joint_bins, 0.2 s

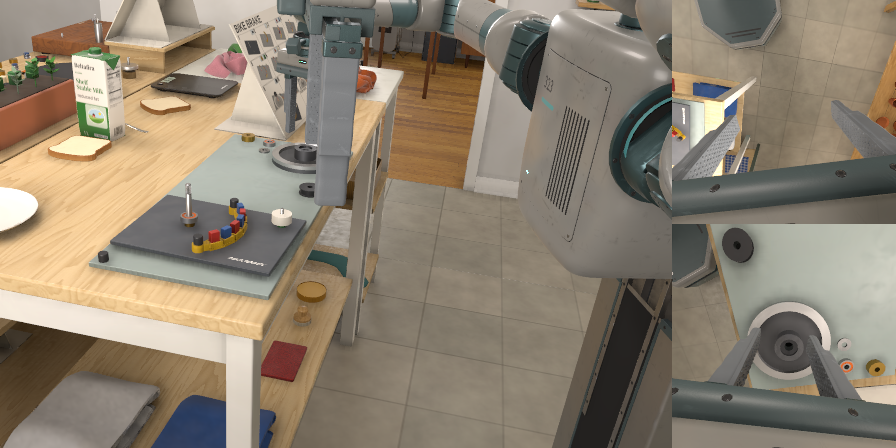R joints 97 92 -96 112 -89 91 -35, 420 -581 94, 0 1 -100, 82 -57 0, 64. L joints 132 48 -100 116 124 -98 67, 459 241 353, 0 0 -100, 0 100 0, 128. Torso joints 711. Base. Camera 514 784 565, -12 -88 -45, -99 9 7

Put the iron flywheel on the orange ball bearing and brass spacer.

123 130 126 123 126 122 121 128 128 128 128 128 128 128 128 255 128 128 128 128
